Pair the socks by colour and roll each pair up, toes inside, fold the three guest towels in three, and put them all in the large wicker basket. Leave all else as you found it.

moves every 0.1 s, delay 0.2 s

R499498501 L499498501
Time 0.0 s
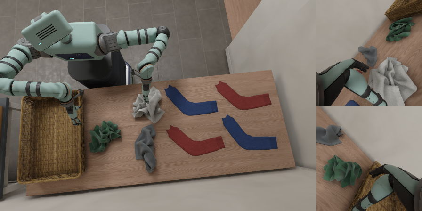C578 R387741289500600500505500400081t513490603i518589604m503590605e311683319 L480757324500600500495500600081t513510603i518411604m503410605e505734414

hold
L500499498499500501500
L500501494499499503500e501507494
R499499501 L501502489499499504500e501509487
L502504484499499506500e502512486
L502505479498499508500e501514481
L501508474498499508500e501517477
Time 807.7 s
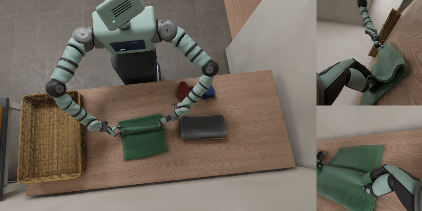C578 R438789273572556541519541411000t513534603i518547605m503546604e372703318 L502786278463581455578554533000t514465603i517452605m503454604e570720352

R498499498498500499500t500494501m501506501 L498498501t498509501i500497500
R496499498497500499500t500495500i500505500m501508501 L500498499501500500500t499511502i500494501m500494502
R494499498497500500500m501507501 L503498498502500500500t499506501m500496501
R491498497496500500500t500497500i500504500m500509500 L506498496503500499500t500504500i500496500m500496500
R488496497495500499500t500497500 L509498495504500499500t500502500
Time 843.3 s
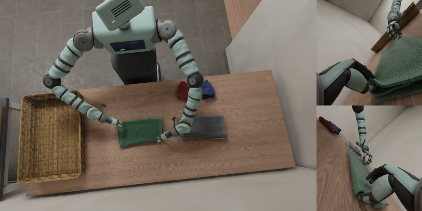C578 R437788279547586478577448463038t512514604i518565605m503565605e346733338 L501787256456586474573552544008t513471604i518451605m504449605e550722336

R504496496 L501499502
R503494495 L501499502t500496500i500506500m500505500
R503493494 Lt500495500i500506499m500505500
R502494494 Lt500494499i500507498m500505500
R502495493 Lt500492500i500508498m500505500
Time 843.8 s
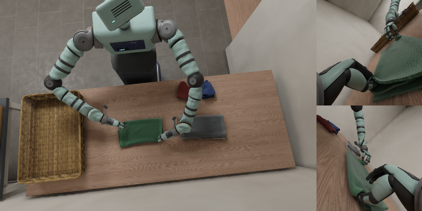C578 R440786276547586478577448463036t513515604i518564605m503564605e348732335 L501787257456586474573552544002t513470605i518454606m504455605e550722336

R501496492 Lt500496499i500504499m500506500
R501496493 Lt501492498i499506498m500502499
R501497495 Lt502484495i498511496m500505497
R500498498 Lt502478492i498514494m500506496
Lt503475491i497515493m500507496
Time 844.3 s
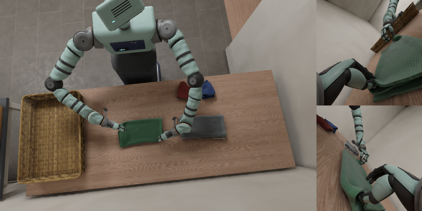C578 R440784272547586478577448463036t513515604i518564605m503564605e350731333 L501787257456586474573552544000t512471606i518458606m504458606e550722336

Lt503476491i498515493
hold
hold
R501498498
R501498496t500499500i500501500m500501500
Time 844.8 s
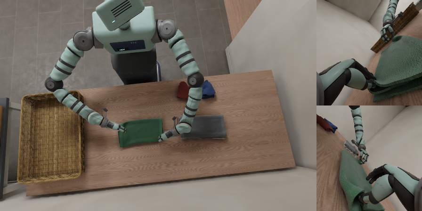C578 R440784272547586478577448463036t513515604i518564605m503564605e350731333 L501787257456586474573552544000t510469606i519459605m502458606e550722336

R502498493500499501500
R503498491
R503498491t500499500m500501500
R502499491t500499500i500501500
R502498490
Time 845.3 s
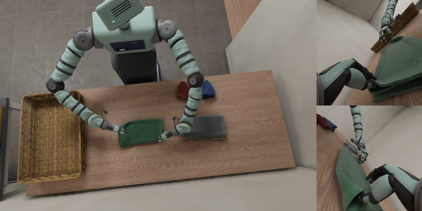C578 R441784267546586479578449464038t513514604i518565605m503565605e354731330 L501787257456586474573552544000t510469606i519459605m502458606e550722336

R502498490t500499500m500501500
R502498490
R502499491
R501499493
R501498495
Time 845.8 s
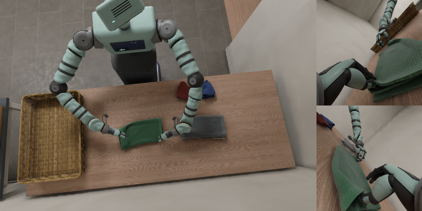C578 R442785261546586479578449464040t513513604i518565605m503566605e358731328 L501787257456586474573552544000t510469606i519459605m502458606e550722336

hold
hold
hold
R499498503 Lt504479492i497512494m502505497
R499498506 L499497501499500500500t503485495i498506497m501502498
R499497509500501500500 Lt502498498i499495500m501494499
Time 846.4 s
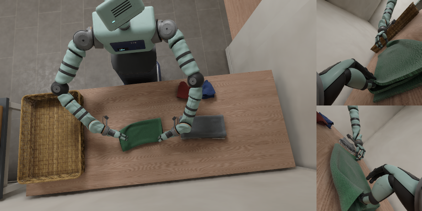C578 R443784260546586479578449464040t513513604i518565605m503566605e359731327 L501787257456586474573552544000t510469606i519459605m502458606e550722336

R499497511500501499500 L498497500500500499500t502496499i498496501m500499500
R499498511 L498497500t503502499i498492500m500494500
R499499511 L498497501t503501499i498495500m500497500
R499499511 L498497501t502507499i498490499m501490500
R499499512 L498497500t501503500i500497500m500497500
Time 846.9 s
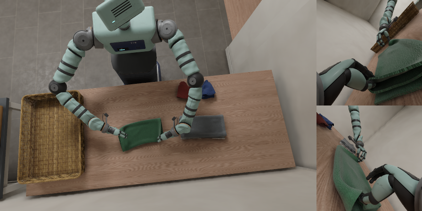C578 R442784265547586478577448463040t513513604i518565605m503566605e355731330 L501786256456586473574551544003t512468605i518453606m503453605e550721336

R499500512 L498497500t500507500i501495500m500494500
R499501511 Lt499504500i501498500m500498500
R499500509 L499497501t499508500i500493500m500493500
R500499507 L499497501i500494500
hold
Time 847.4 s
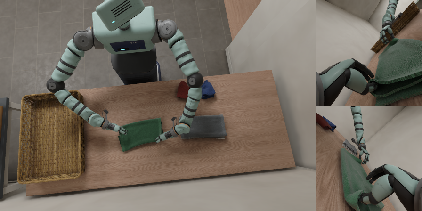C578 R441785270547586478577448463040t513513604i518565605m503566605e352731332 L500786255456586473574551544017t513475604i518446605m503446605e549721336

R500499502
R500499501
hold
hold
R499500502 Lt500502500i500498500m500498500
R498502502 Lt500503500i500497500m500497500
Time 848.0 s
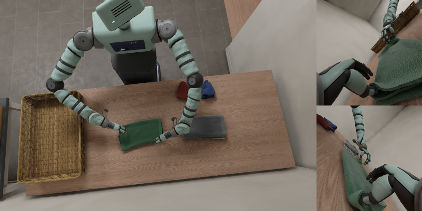C578 R441785271547586478577448463040t513513604i518565605m503566605e351731332 L500786255456586473574551544027t512481604i518440605m503441605e549721336

R497503502 L501499502500500501500m500497500
R495502503 L503499502t501503500i500498500
R493501503 L505498503m500498500
R491500504 L507498505t500502500i500498500
R490499504 L508498506
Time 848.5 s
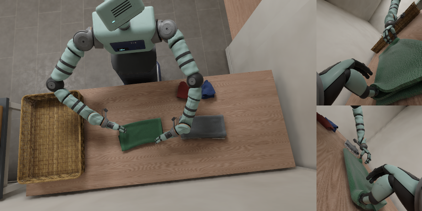C578 R439787272547586478577448463040t513513604i518565605m503566605e350733334 L501786256455586473573552544034t513484604i518437605m503437605e550721336

R490498504499500501500i500501500 L509497506t500502500i500498500m500498500
R488498505 L510496506500499500500
R487497505500501501500t500499500m500501500 L511496507500499499500t500502500i500498500m500498500
R489496505501502501500 L510495507501498499500
R492496506501503501500t500498500i500501500 L507494507501496499500t500502500i500498500m500498500
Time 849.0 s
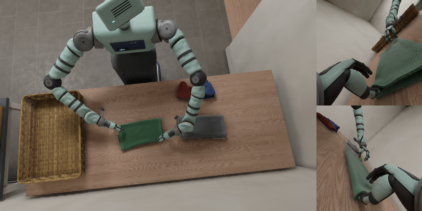C578 R432787274545586477578449463040t513513604i518566605m503566605e346732337 L506785258456586473573551545038t513486604i518435605m503435605e555719338

R496494506501504502500m500501500 L502493509501495498500
R500493507502505503500t500498500i500502500m500502500 L499490510502493497500t500502500i500498500m500498500
R503491508502507504500 L497487511503490496500t500502500
R503489508503508505500t500498500i500502500 L495486512504488496500t500503500i500498500m500498500
R504488508504508505500 L494486514504486496500t500502500
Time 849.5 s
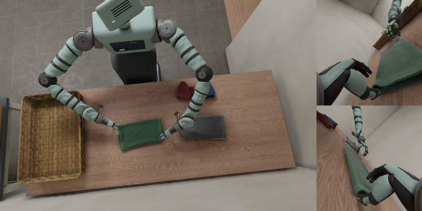C578 R431784277539589476576454454044t513511604i518568605m503568605e343724337 L507781263464589471569546556043t512488604i518433605m503432605e562712343

R504489508504509505500i500502500m500501500e511462486 L493486514504485495500t500502500i500498500m500498500
R504490507504510506500t500499500e514465486 L493487514505485495500
R505491505504510506500t500498500m500502500e516471487 L493490515506485496500t500502500i500498500
R505494504504510505500e518477487 L492493515505485497500i500499500m500499500
R505495502504510504500i500501500e516483489 L492495514504486497500i500499500m500499500
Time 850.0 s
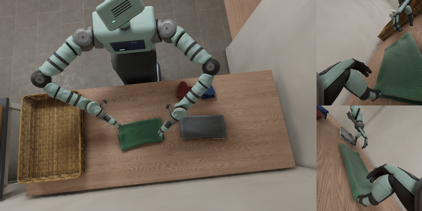C578 R432780280526594477570465438048t512509605i518570605m503569605e349706331 L504775270480594472554535577048t512491604i518430605m503430605e569710350

R507497501504510503500e517489489 L492498513504486497500i500499500
R508498500503510503500t500499500i500502500m500501500 L491500513504486498500t500501500m500498500
R509499500503510503500 L491502514504487498500i500499500
R511500500503510503500t500499500m500502500 L490505515504487498500t500502500i500499500
R512501498503511503500 L489506515503486498500i500499500
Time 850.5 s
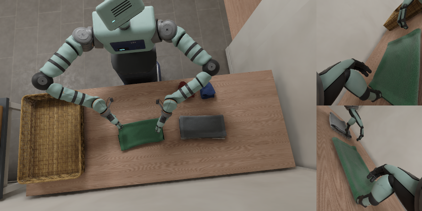C578 R436779281516597479558474423051t512508605i518571605m503571605e358699325 L499775277491597476532526591051t512492604i518429605m503429605e569715350

R513502497503512502500t500499500i500501500 L488507515503486499500i500499500m500499500
R514503497503512501500 L487509515504486499500i500499500
R515503497503512501500t500499500 L487510514504487499500
R512502497502510501500e525501490 L489508512502490499500
R509501498501506501500 L492506510501493499500
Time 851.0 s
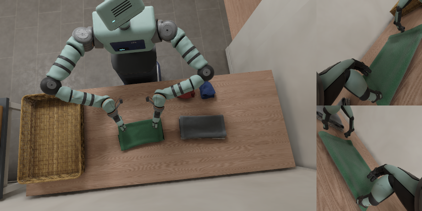C578 R443781279508598483540481410053t512507605i518572605m503572605e370700319 L493780285498598481507519598053t512494604i518428605m503428605e563723345

R505500499500503501500 L496503506501496500500
hold
hold
hold
hold
hold
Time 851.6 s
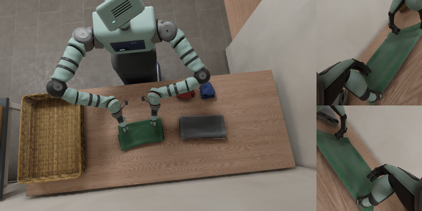C578 R446782278506598483535482408053t512506605i518572605m503572605e375699317 L491782288499598483500517598053t512494604i518428605m503427605e560726343

R499499500 L500499500
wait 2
R500499501
hold
Rt500501500i500499500 Lt500499500i500501500m500501500
R496499502m500499500
R493500503500500499500t500502500i500497500m500498500 L500499502499499499500t500498500i500502500m500503500
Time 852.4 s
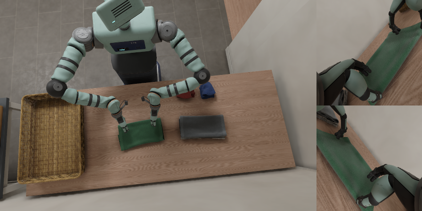C578 R445782278506598483535482408053t512506605i518572605m503572605e375700317 L491782287499598483500517598053t512494604i518428605m503428605e560726343

R492501504t500504500 L500501503t501495500i500503500m500501500
R493503504499500499500t500502500m500498500 L499504503498500500500t500497500i500502500m500502500
R496507503498500499500t500503500i500498500 L500507503497500500500t500496500i500503500e499505501
R499511502497500499500t501508500i499494500m500497500 L500510502497500500500t500492500i500506500m500504500
R500511501496500499500t500501500i500499500m500499500 L500511502496500500500t500499500i500501500m500501500
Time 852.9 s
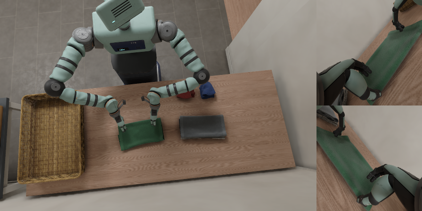C578 R442785279507598482535481408048t512509605i518569605m503570605e371702318 L491785288500598480500520598047t513490604i518431605m503430605e560727344

R500510502496500499500t500506500i500496500m500497500 L500511502496500500500t500494500i500504500m500503500
R500506502497500499500t500499500i500499500 L500507501t500502500i499500500
R500503501498500499500t500502500i500497500m500497500 L500502501498500500500t500499500i500502500m500503500
R500501500t500502500m500499500 L500500500t500498500i500502500m500501500
R501500499t500507499i500495499m500498499 L500500499t501493499i500505499m500502499
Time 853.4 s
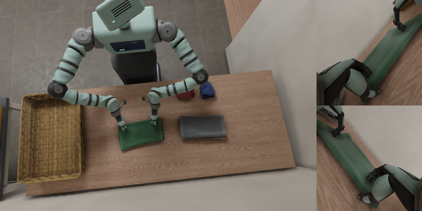C578 R442790279509597476534475410039t513514605i518565605m503567605e370709318 L491790288500597474500526597039t513486604i517435605m503433605e559732345

R501499498t500503500i500497500m500495500 L500499498499500500500t500498500i500503500m500504500
R501499498499500499500t500503500i500497500m500498500 L500499498t500497500i500503500m500503500
R501498499498500499500i500499500 L499499499498500500500t500500501i500500501m500501500
R500498499497500499500t500503500i500496500m500495500 L499499499497500500500t500497500i500504500m500505500
R500499499495500498500m500495500 L500499499495500500500
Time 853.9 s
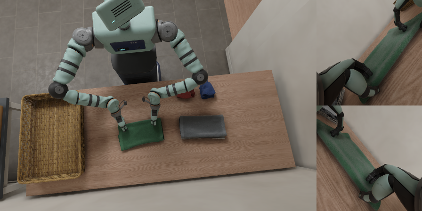C578 R443790277510596475534473410031t513518605i518561605m503563605e370710318 L491790287500596472500528596031t513482604i518439605m503437605e559733345

R501499499493500498500t500504500i500496500e500508500 L500498499493500500500t500495500i500506500
R501499500493500498500i500497500m500495500 L500498500493500500500t500498500i500502500
R501498500494500497500t500503500m500499500 L500499500494500500500t500494499i500504499m500502499
R500498500495500498500t500508498i500495499m500497499 L500499500494500500500t501488497i500508498m500505499
R499499501496500499500t500510497i500494498m500497499 L500499500495500500500t501484495i500510497m500506498
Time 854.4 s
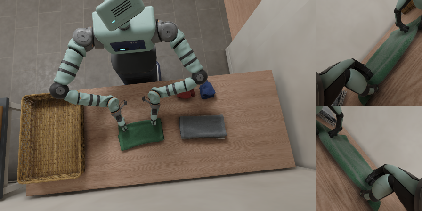C578 R443790276514593465533462413021t513522605i518556605m503557605e369715319 L491790286500593462500538593022t513478604i518444605m503442605e559736346

R500499501496500498500t500501500i500499500m500498500 L500499501496500500500
R500500501496500498500t500500501i500498501m500496501 L500499501496500500500t500491497i500506498m500504499
R500499500496500499500 L500499501496500500500e499501499
R500499500497500499500t500502501i500497501m500496501 L500499501497500500500
R500500501498500499500t500503500i500495500m500495500 L500499500497500500500t500494498i499507498m500502500
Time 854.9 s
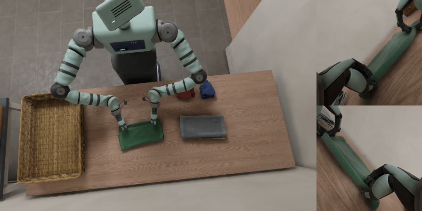C578 R443790276516589458532455417013t513527604i518552605m503553605e368718320 L491790285501589455500545589004t514466602i518450604m503448603e559738347

R500499501498500499500t500504500i500495500m500494500 Lt500493498
R500499501498500500500t500505500i500494500m500494500 L500500501499500500500m500502500
Ri500494500m500494500 L500500501499500500500i500507498m500503500
Rt499505500i500493499m500494499 Lt501492498i500508498
Rt499507499i500492498m500493499 L500499501t501492497
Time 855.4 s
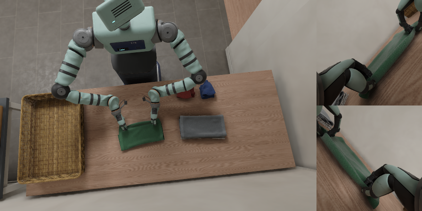C578 R443791276517588455531452418004t513530605i518546606m503546606e368720320 L491790285501588452500548588004t514466602i517450604m503449604e559739347

Rt500503499m500492499 Li500509497m501503499
Rt500510497i499492498m501495498 Lt500491497m501504499
Rt501518494i498488495m501493496
Rt501523492i498486494m501492495 Li499509497
hold
Ri499485494 Lt500490497i499510497
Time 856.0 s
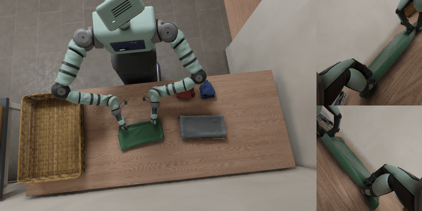C578 R443791276517588455531452418001t513530606i518544606m503544607e368720320 L491790285501587452500548587003t514466603i518451605m504450604e559739347

Lt500490496
Lm500504499
R500497501499500499500 L500497501499500500500t500489495i499510496m500505498
R500494500498500499500 L500494501498500500500
R500490500497500499500 L500490500497500500500t500489496i499510496
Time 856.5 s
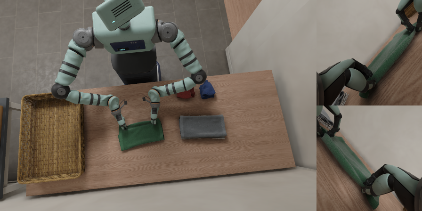C578 R443790276517588455531452418000t514530606i518543606m502543607e367720320 L491790285501587451500549587003t514466603i518451605m504451605e559739348

R500487500496500498500 L500487499496500500500
R500486499496500498500t501522492e499495500 L500486499496500500500
R500485499495500499500 L500485499495500500500
R500485499495500499500 L500485498495500500500
R500485498495500498500 L500485497495500500500
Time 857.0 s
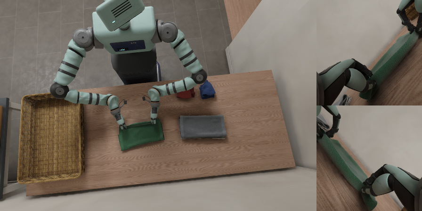C578 R443785275520584450530446421000t514531606i519543606m502541606e366719321 L491785284501584446500554584002t514466603i518451605m504452604e560739348

R500484497494500497500m502493496 L500484496494500500500e500494497
R499484497494500498500 L500484495494500500500
R499486498495500498500 L500486496495500500500
R500490499 L500490498496500500500
R501495500498500500500 L500494499
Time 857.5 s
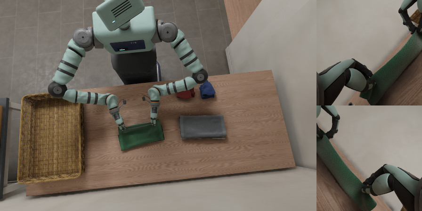C578 R443777273523578441528437427000t514531606i519543606m503542606e364718322 L491777281501578438500562578002t514466603i518451605m504452604e560736347

R501497501499500500500e503498498 L500497500499500500500
R500498501
hold
hold
hold
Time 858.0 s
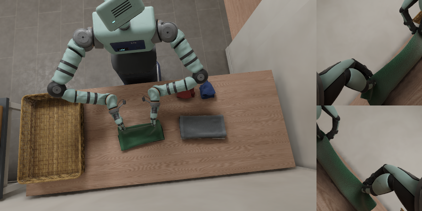C578 R443775272523576440527435429000t514531606i519543606m503542606e364717321 L491775280501577436500564577002t514466603i518451605m504452604e560737347

R500495498499501500500 L500495499499501500500
R500491495498501499500 L500491495498501500500
R500486492497501499500 L500486491497501500500
R499482489496501499500 L500482488496501501500
R499480488496501499500e502490499 L500480488496502501500e499486495
R499479489497502499500e503488498 L500480489496502500500e500484495
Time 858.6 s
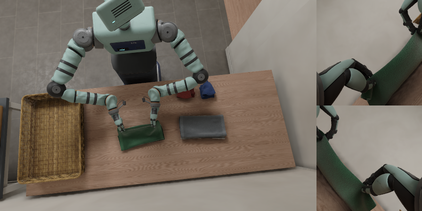C578 R443771269523574437525433430000t514531606i519543606m503542606e364716321 L491771277499574433501567574002t514466603i518451605m504452604e560734346

R500478490498502499500 L500479489497502500500
R500478491498501500500 L500478489498501500500
R500478492498501500500 L501477489498501500500i499511496
R500477492 L501477490
R501476492499501500500e502485499 L501476491499501500500e500483496
